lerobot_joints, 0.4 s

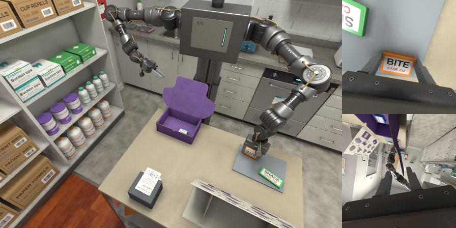R joints 62 90 -113 138 1 18 14, 284 -238 239, 26 92 -31, -90 10 -43, 35. L joints 83 42 -123 87 -52 -3 -60, 507 376 24, 0 0 -100, -26 -97 0, 74. Torso joints 902. Base. Camera 1163 140 895, -65 -23 -72, -34 94 1
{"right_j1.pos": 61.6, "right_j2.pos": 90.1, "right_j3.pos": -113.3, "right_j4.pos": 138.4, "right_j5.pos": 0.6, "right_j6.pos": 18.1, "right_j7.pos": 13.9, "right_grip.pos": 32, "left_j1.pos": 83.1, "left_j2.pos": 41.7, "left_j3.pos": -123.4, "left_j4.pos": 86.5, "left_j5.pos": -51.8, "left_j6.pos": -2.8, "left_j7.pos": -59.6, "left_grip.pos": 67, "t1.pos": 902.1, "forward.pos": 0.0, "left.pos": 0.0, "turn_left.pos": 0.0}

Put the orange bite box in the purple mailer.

{"right_j1.pos": 61.7, "right_j2.pos": 90.0, "right_j3.pos": -113.2, "right_j4.pos": 138.1, "right_j5.pos": 0.5, "right_j6.pos": 18.3, "right_j7.pos": 14.2, "right_grip.pos": 32, "left_j1.pos": 88.8, "left_j2.pos": 38.5, "left_j3.pos": -119.7, "left_j4.pos": 89.5, "left_j5.pos": -58.0, "left_j6.pos": -1.9, "left_j7.pos": -53.4, "left_grip.pos": 58, "t1.pos": 902.0, "forward.pos": 0.0, "left.pos": 0.0, "turn_left.pos": 0.0}
